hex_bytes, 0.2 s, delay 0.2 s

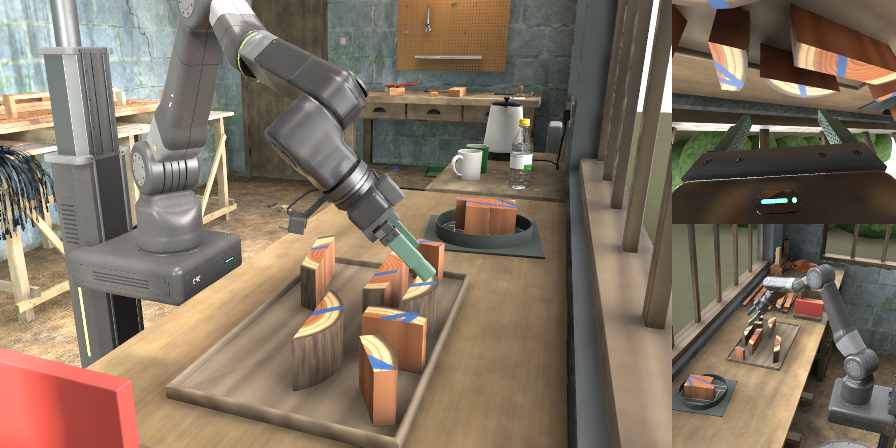R 108 268 727, 68 73 5, -6 -1 100, 97. Base. Camera 402, 0 29 96, 100 0 0

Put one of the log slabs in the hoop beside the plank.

8C45EE7767C87D87CC1DF800800800
